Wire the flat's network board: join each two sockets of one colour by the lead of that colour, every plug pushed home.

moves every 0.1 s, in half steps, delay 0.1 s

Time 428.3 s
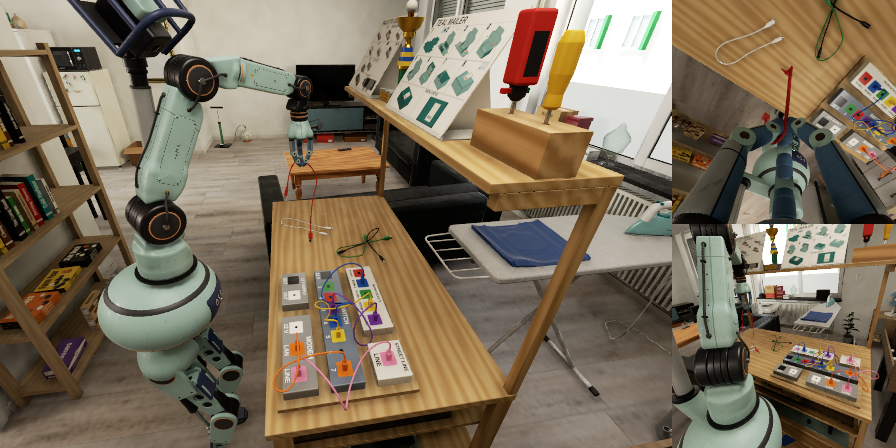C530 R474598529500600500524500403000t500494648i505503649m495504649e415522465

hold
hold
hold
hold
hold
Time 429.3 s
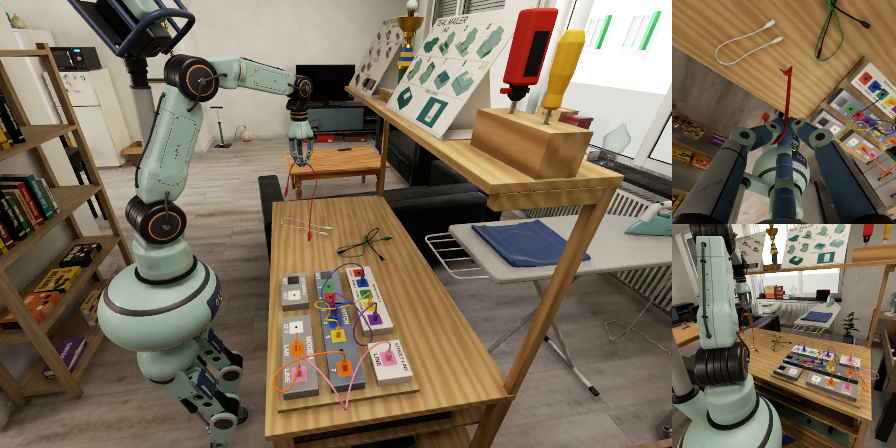C530 R474598529500600500524500403000t500494648i505503649m495504649e415522465

hold
hold
hold
hold
hold
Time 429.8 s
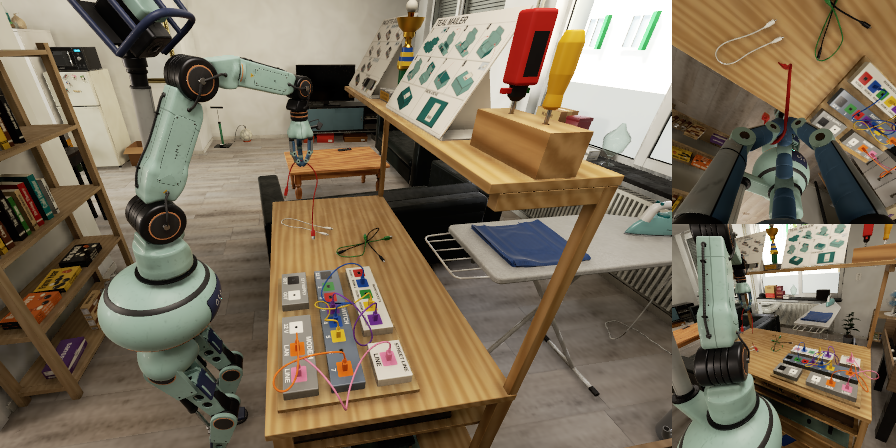C530 R474598529500600500524500403000t500494648i505503649m495504649e415522465

hold
hold
hold
hold
hold
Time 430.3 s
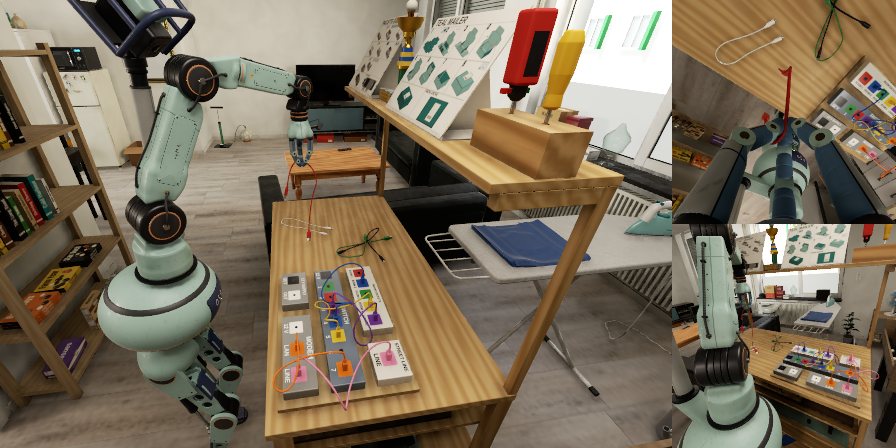C530 R474598529500600500524500403000t500494648i505503649m495504649e415522465

hold
hold
hold
hold
hold
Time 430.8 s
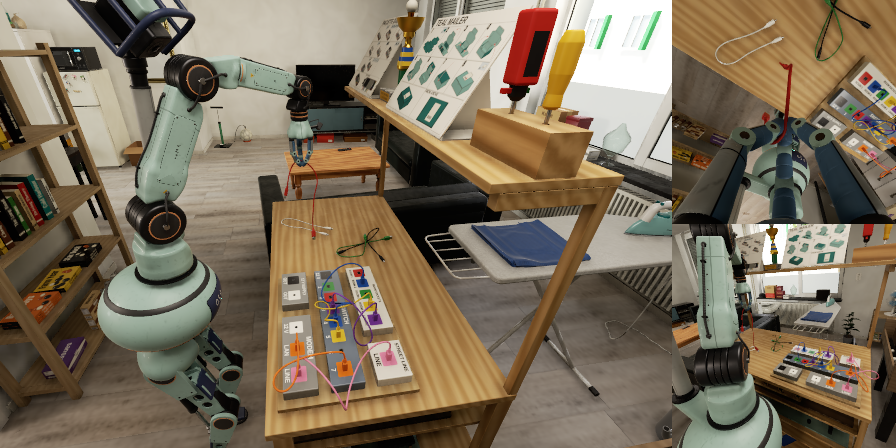C530 R474598529500600500524500403000t500494648i505503649m495504649e415522465

hold
hold
hold
hold
hold
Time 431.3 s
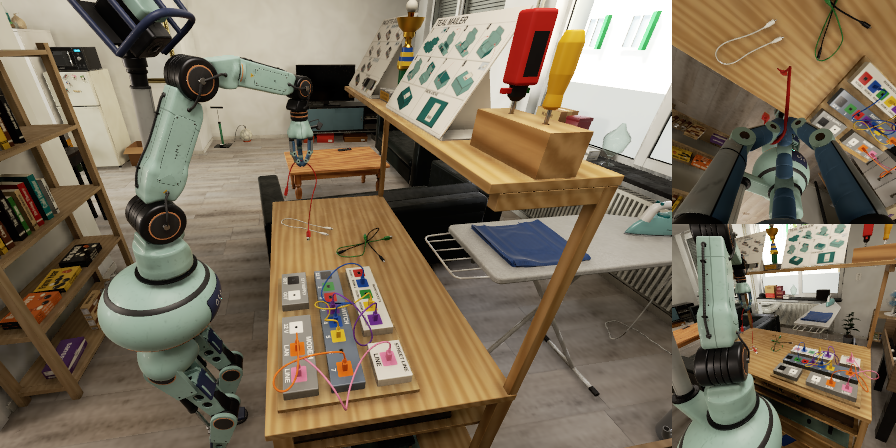C530 R474598529500600500524500403000t500494648i505503649m495504649e415522465

hold
hold
hold
hold
hold
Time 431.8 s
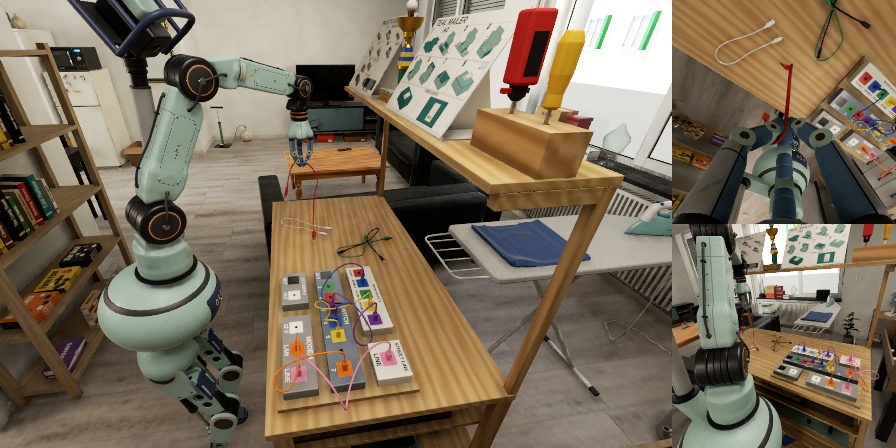C530 R474598529500600500524500403000t500494648i505503649m495504649e415522465

hold
hold
hold
hold
hold
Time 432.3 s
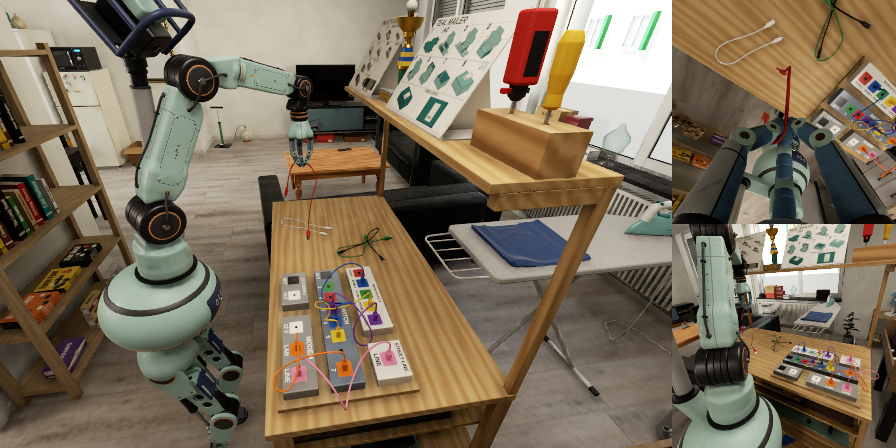C530 R474598529500600500524500403000t500494648i505503649m495504649e415522465

hold
hold
hold
hold
hold
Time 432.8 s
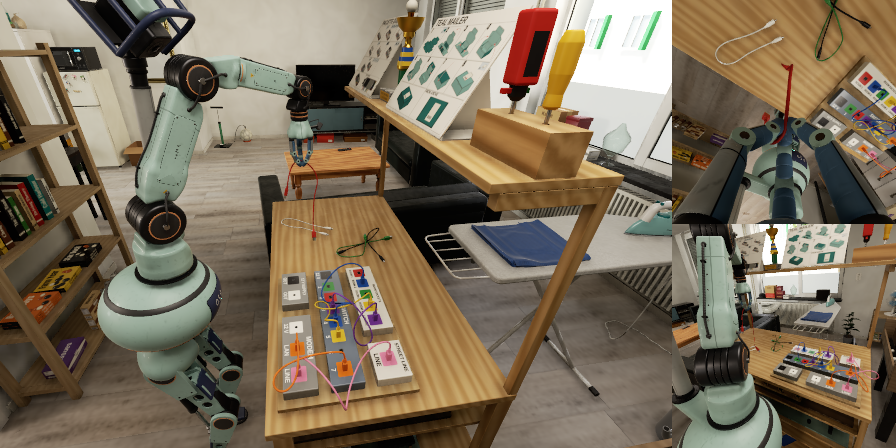C530 R474598529500600500524500403000t500494648i505503649m495504649e415522465

hold
hold
hold
R504500501500490500500
R511500504500480500500
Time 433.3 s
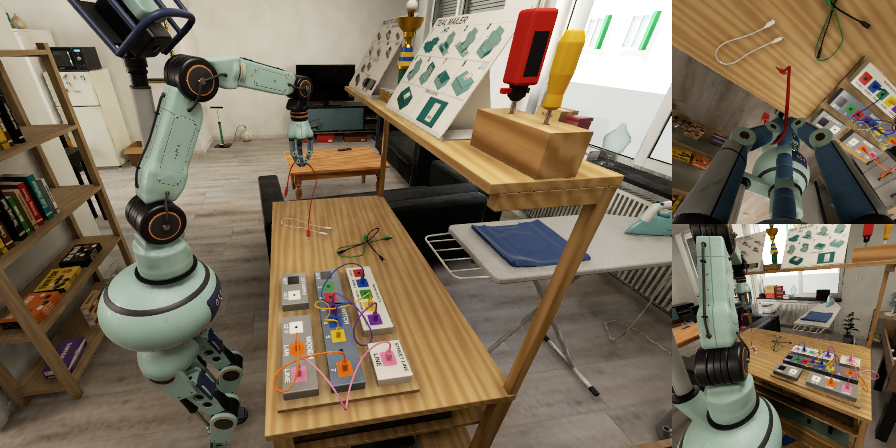C530 R475598529500600500527500404000t500494648i505503649m495504649e415522466

R515500505500470500500
R520498506500462500500
R524498507500454500500
R527500508500450500500
R527500508500448500500
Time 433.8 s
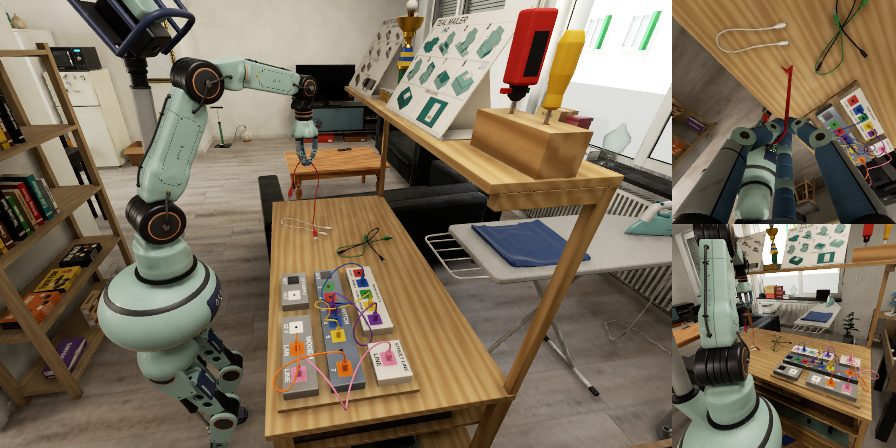C530 R480597531500600500560500420000t500494648i505503649m495504649e419525469

R527500508502448500500
R527500508502450500500
R526500506500450500500
R528502508500448500500
R530502507500448500500
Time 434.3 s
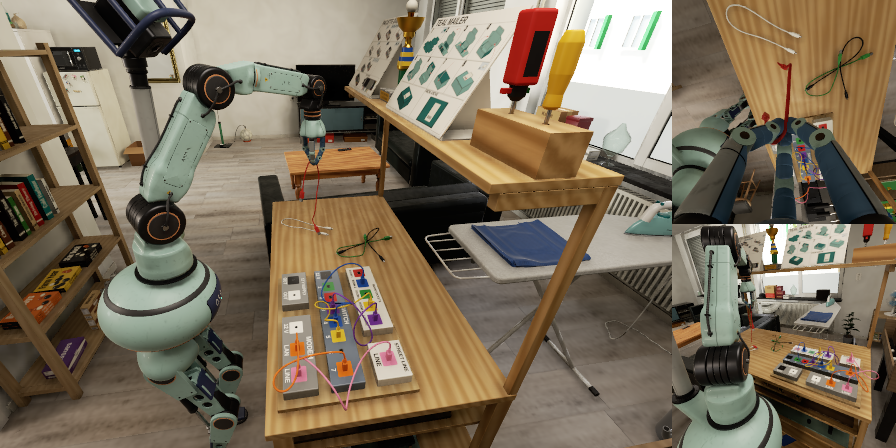C530 R487597533500600500588500453000t500494648i505503649m495504649e425529472

R530500507500450500500
R529500510500448500500
R531502509500448500500
R530504507500450500500
R532506507501450498500
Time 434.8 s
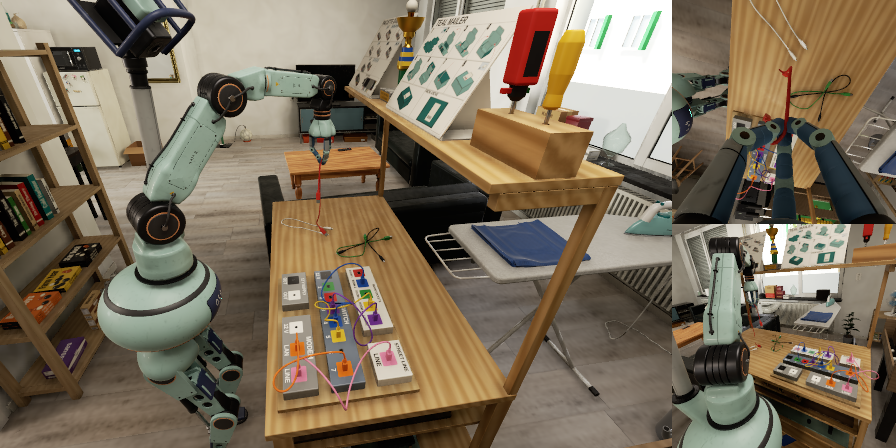C530 R495598535500600500600500500000t500494648i505503649m495503649e431535477

R535506508501448498500
R535508510500448500500
R537514510500448500500
R543526510500450500500
R543536508500452500500
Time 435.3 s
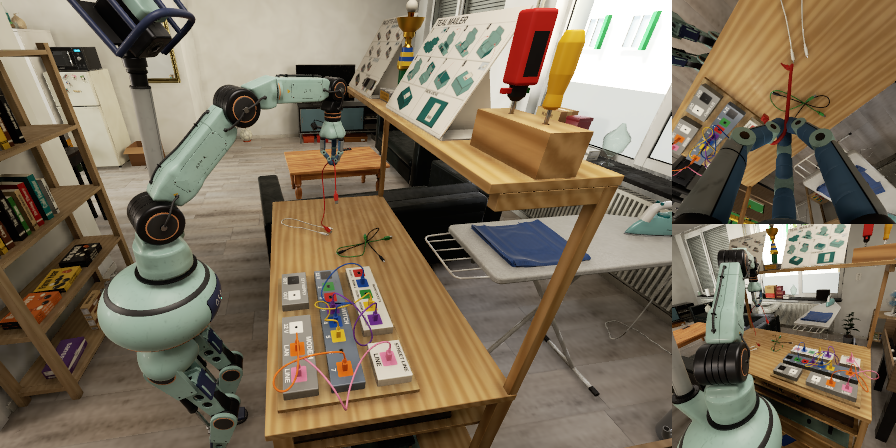C530 R505601538500600500588500547000t500494648i505503649m495503649e439545481

R525546500500460500500
R503548493500470498500
R480538486500484498500
R467528481500494500500
R458526477500498500500
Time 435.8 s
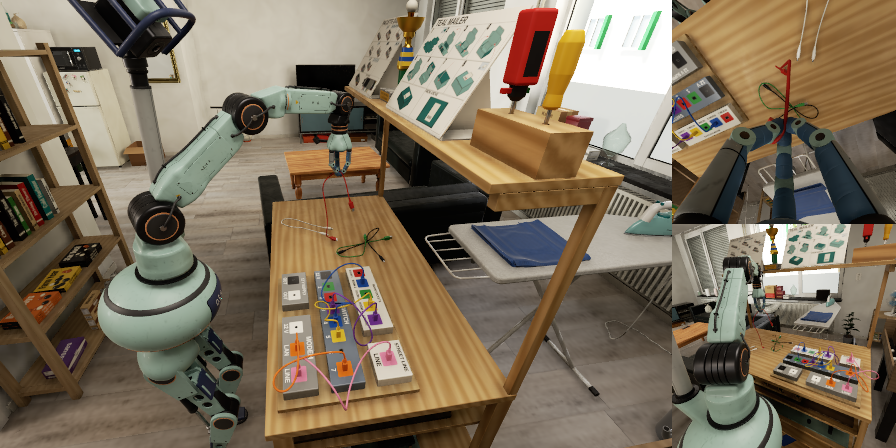C530 R507612536500600500572500569000t500494648i505503649m495503649e439543480

R453528476
R451536476
R453546476
R455554475
R458560477
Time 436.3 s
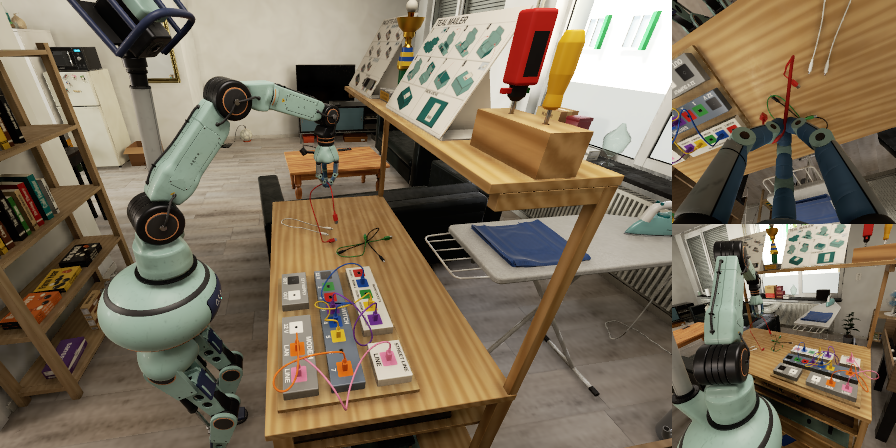C530 R495622530500600500572500570000t500494648i505503649m495503649e431534474

R462566478
R466568479
R467570481
R467570481
R469572483
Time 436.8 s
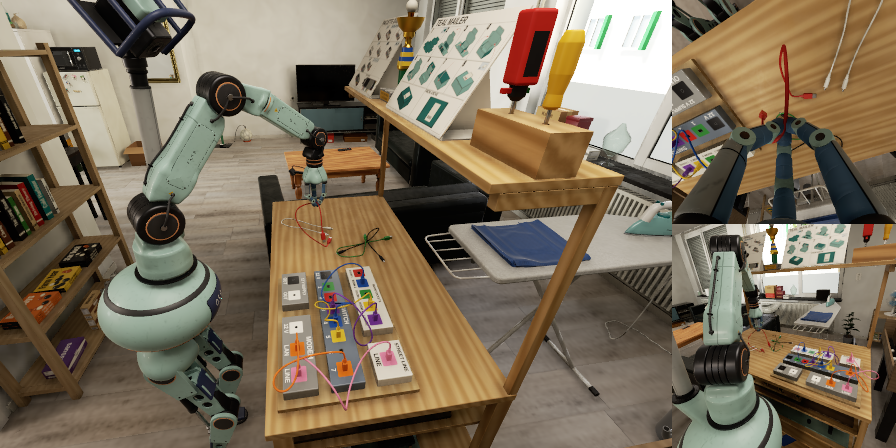C530 R485641524500600500572500570000t500494648i505503649m495503649e429532474

R470572484
R470572486
R470570484
R468570485
R467570483
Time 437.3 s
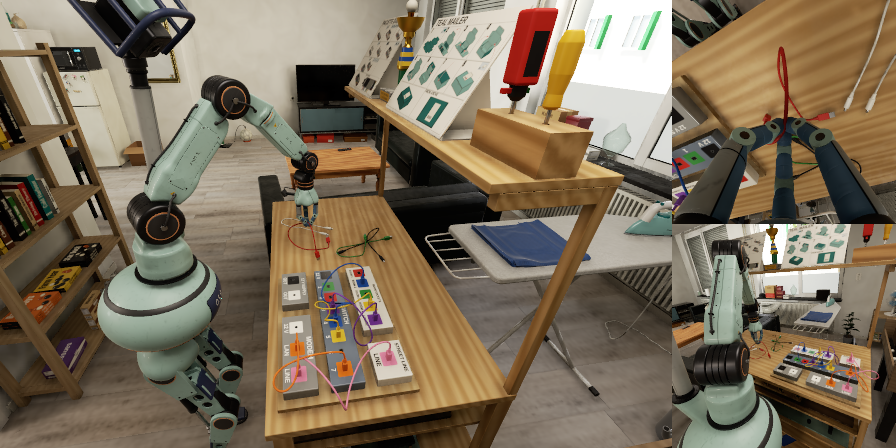C530 R475663519500600500572500570000t500494648i505503649m495503649e432536477

R465570481
R465566483
R466564485
R470560484
R477550489
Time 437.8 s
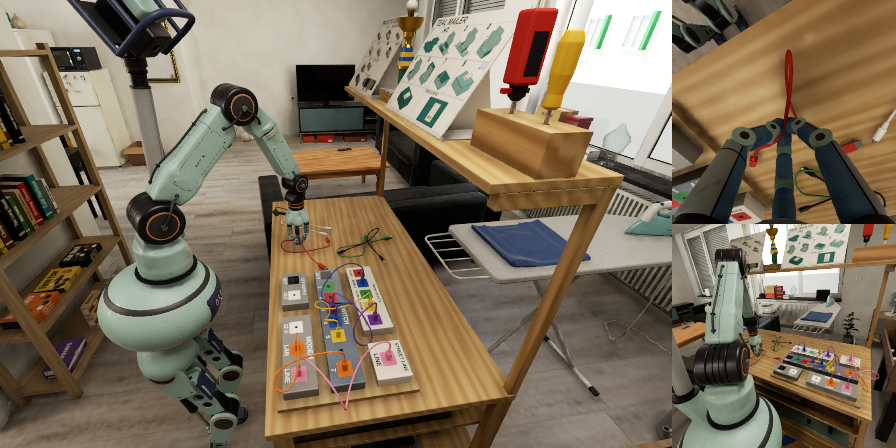C530 R467679515500600500572500570000t500494648i505503649m495503649e436542482

R482542492
R486532493
R491520496
R496512499
hold
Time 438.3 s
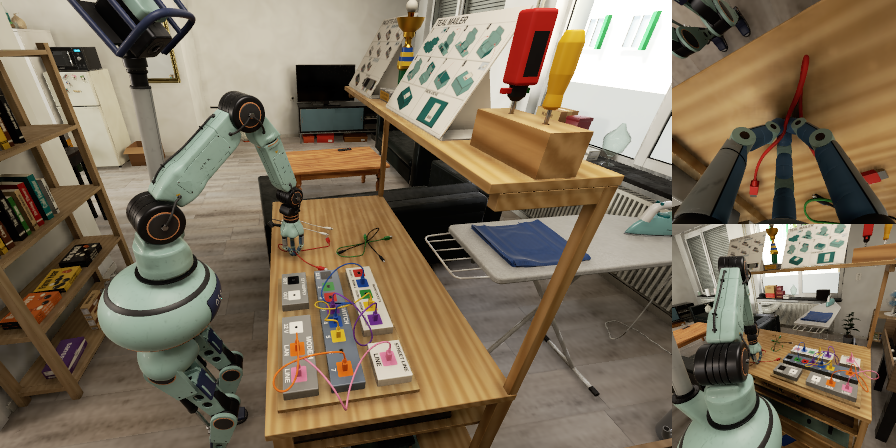C530 R463688513500600500571500570000t500494648i505503649m495503649e438546485

R500502500
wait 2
Rt500511494i484490489m516490489
R500500500t500498497i498498495m502498495
R500498500t500483499i514508498m486508498
Rt500478499i519511498m481511498
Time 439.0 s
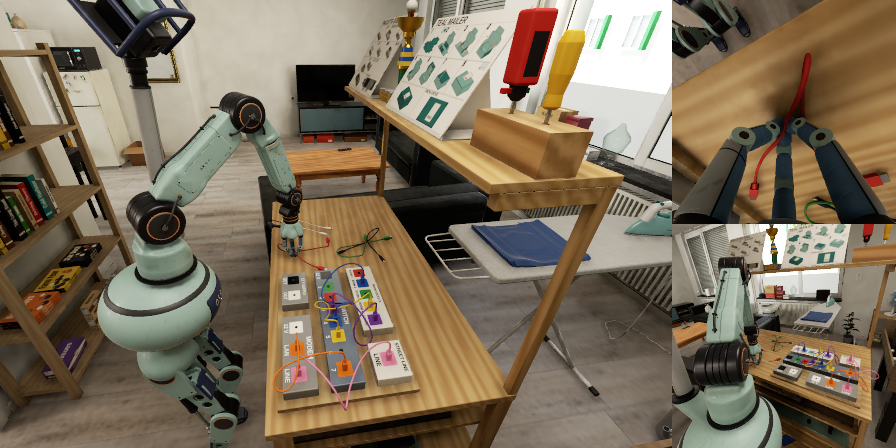C530 R463688513500600500571500570000t500492647i507503648m494503648e438546485

hold
hold
R500498500
hold
R500498500i501501500
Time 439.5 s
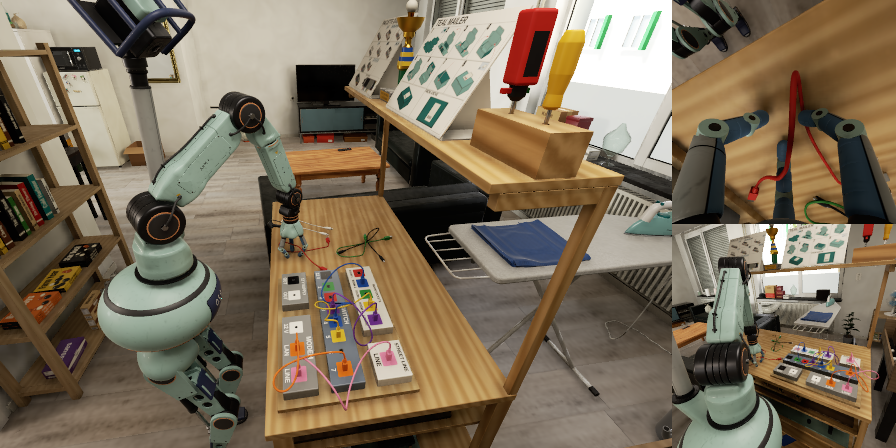C530 R463688513500600500571500570040t500472646i524514647m476514647e438546485

R500498500
R500494500
R500490500
R500482500
R500470500
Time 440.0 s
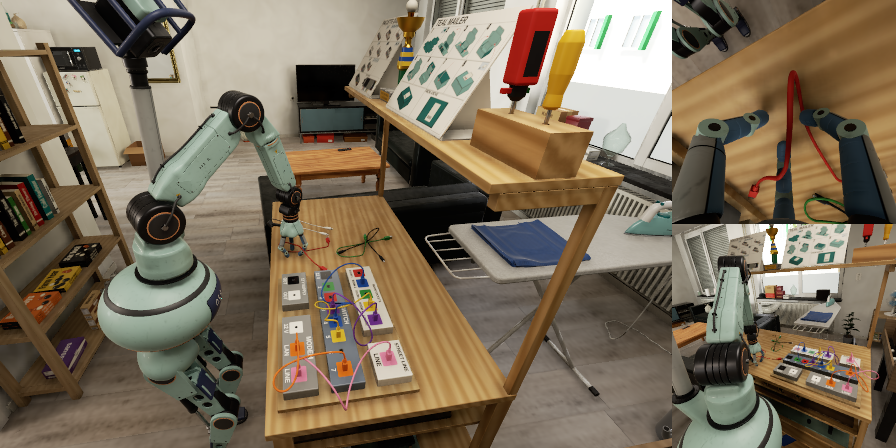C530 R463686513500600500572500570041t500471646i525514647m475514647e437544484

R500454500
R498442499
R498430499
R500424500t500505500i495497500m504498500
R500428500
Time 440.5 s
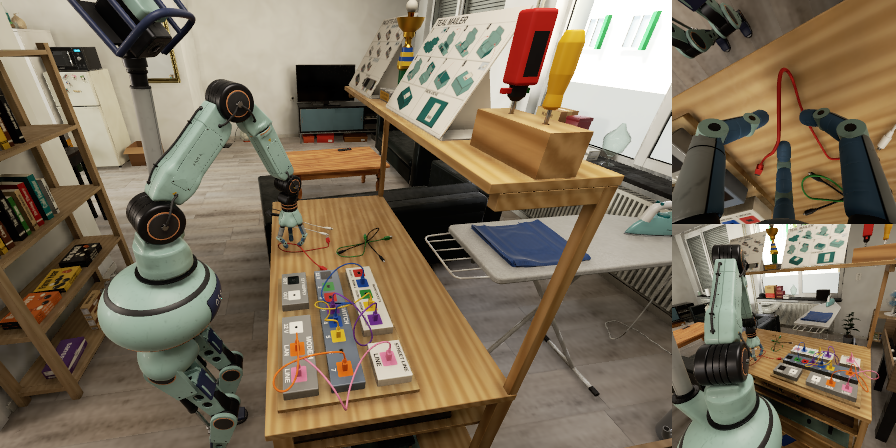C530 R463671513500600500571500570041t500472646i525514647m475514647e429534477

R500438500t500505500m504498500
R500454500t500503499i496498498m504498498
R502468501t500500501i499500500m501500500
R507484503t500500501m501500500
R509494502m500500501
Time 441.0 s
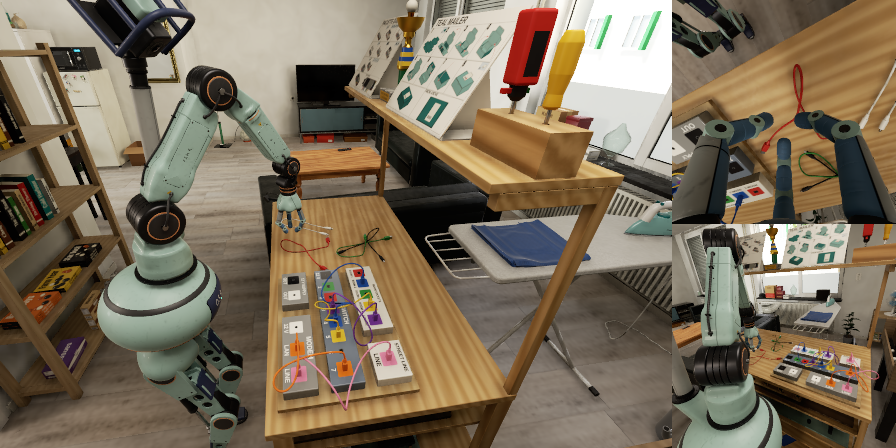C530 R463658513500600500571500570030t500477647i520511646m480512646e424528471

R506500501
Rt500500499
hold
hold
hold
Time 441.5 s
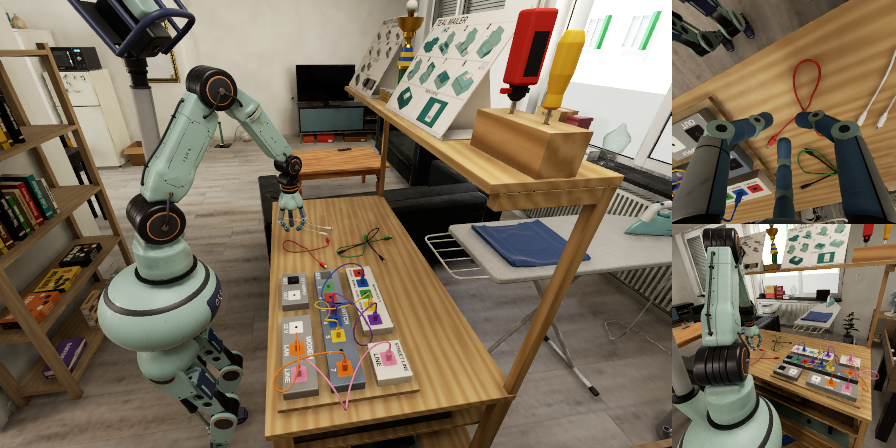C530 R464657514500600500572500570030t500477646i520512647m480512647e424529472

R504494499500488498500
R506490501497476497500
R511488502493464497500
R515490501491454498500
R518494500489448498500
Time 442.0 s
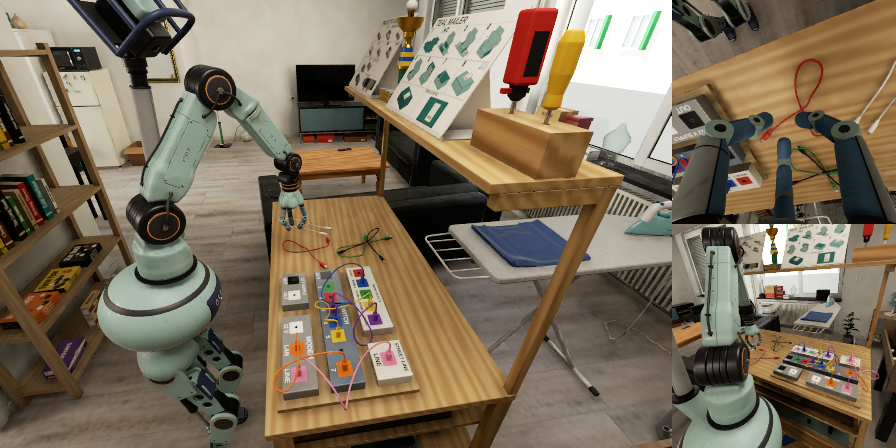C530 R466655514502600497555501583030t500477646i520512647m480512647e424528472

R520498499487444499500
R521500501485440499500
R519500502485440499500
R516504500484442502500
R516504500482442502500
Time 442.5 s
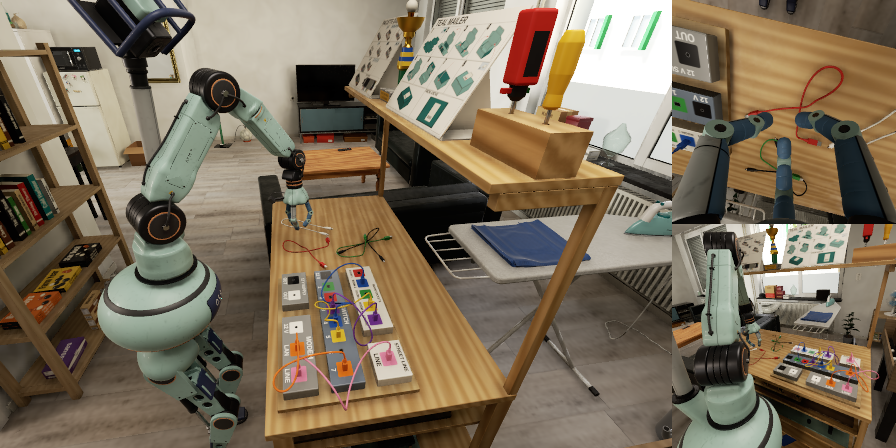C530 R471655513507599487505513599030t500477646i520512647m480512647e426531476

R514506499481442505500
R514506499481442505500
R512508499481442505500
R510510500479444507500
R510510500478444509500
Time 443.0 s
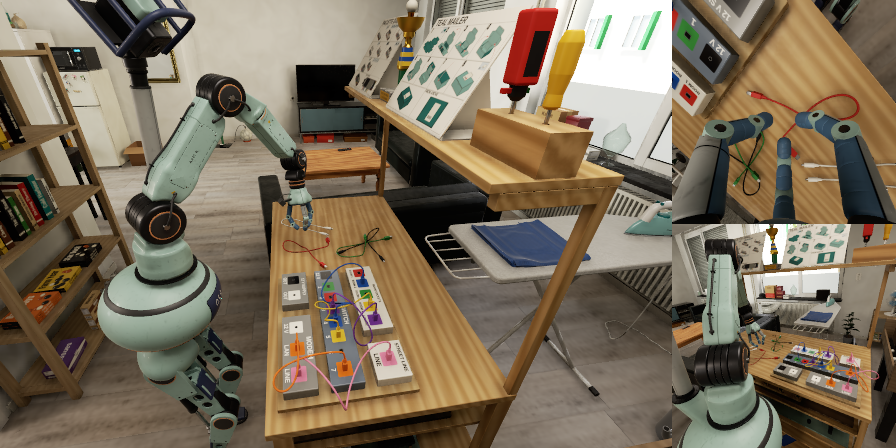C530 R475657513514595473448530580030t500477646i520512647m480512647e427535481

R512510499478444509500
R510510500476444510500
R508512498474446510500
R508512500474446512500
R508512500474448512500
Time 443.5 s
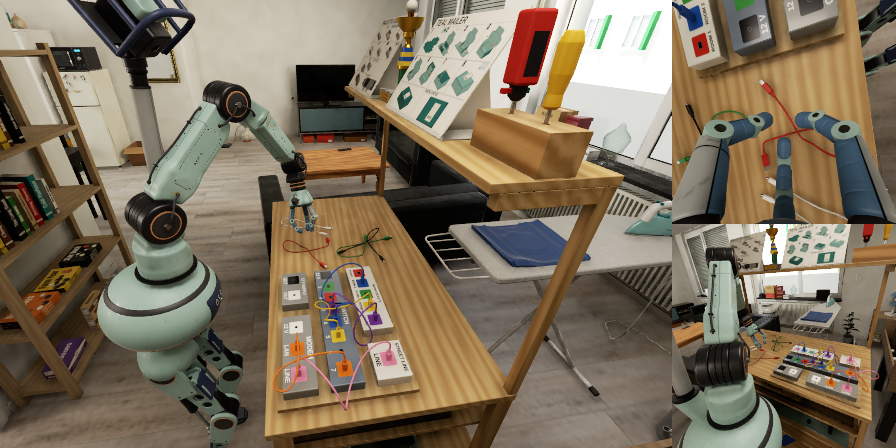C530 R478660512521590462416536539030t500477646i520512647m480512647e429541487

R508512498473448515500
R508514498471448515500
R508514498471450515500
R506514499469450515500
R506514499469450517500
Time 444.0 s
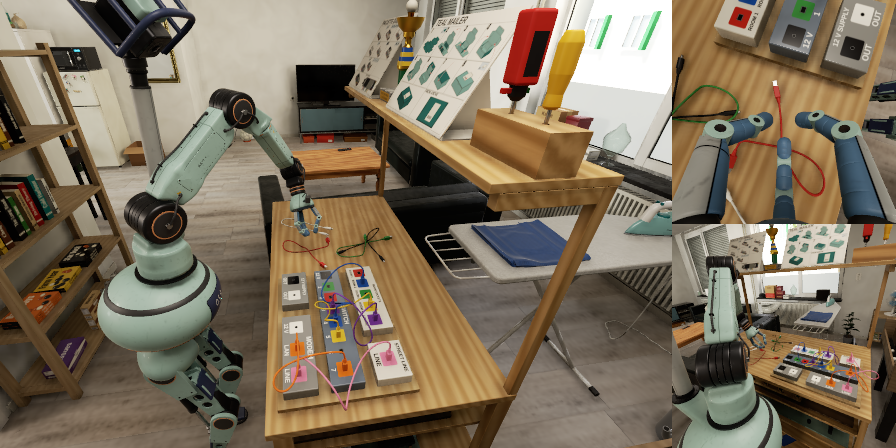C530 R480663512530582451405527486030t500477646i520512647m480512647e429547494

R506514499467452518500
R505516497465454518500
R503518497465454518500
R503518497464456521500
R506520499464456521500
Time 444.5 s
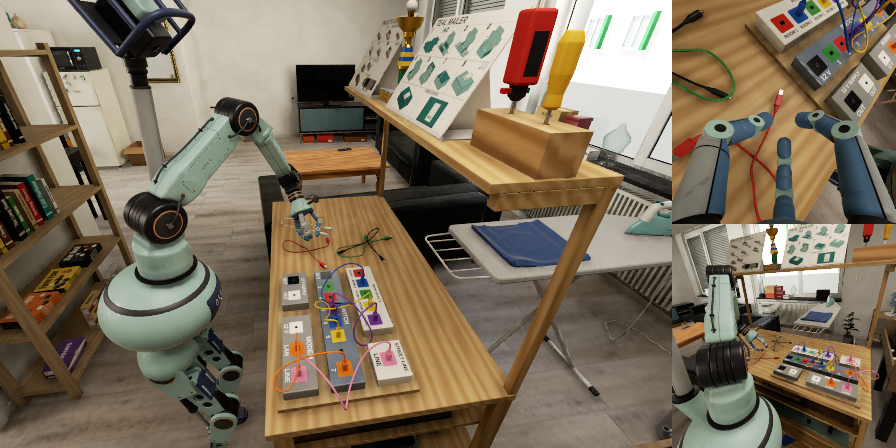C530 R482667511541570442420498441030t500477646i520512647m480512647e430554501

R506520499465460518500
R503520497465464518500
R503518495471470517500
R505518497476478514500
R505522497485488508500
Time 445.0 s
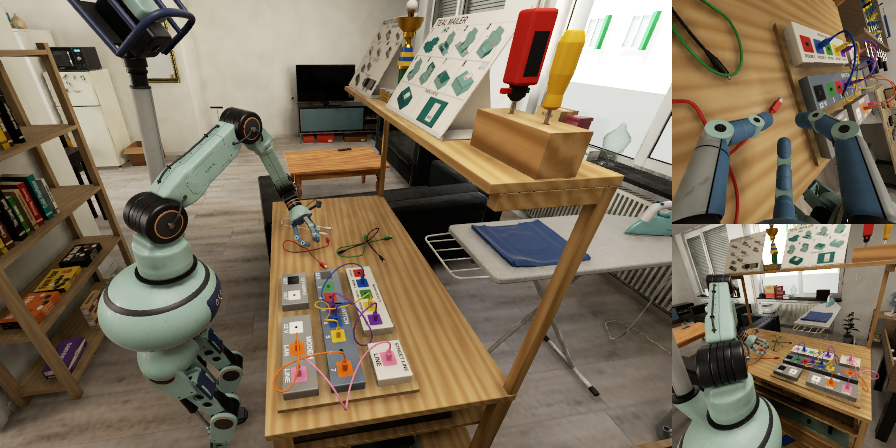C530 R484672510550559437447463424030t500477646i520512647m480512647e430562506

R503524497493494504500
R501516498
R501510498
R501504498500502500500
hold
